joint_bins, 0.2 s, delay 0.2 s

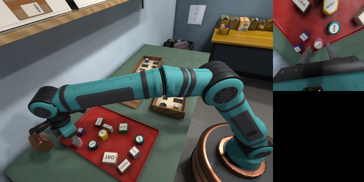R joints -16 33 62 0 85 -41, 938 255 65, 0 0 -100, -84 54 0, 50. Base. Camera 574 490 584, 20 -72 -66, -98 -20 -7

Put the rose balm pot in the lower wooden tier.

128 128 130 128 126 128 117 128 128 128
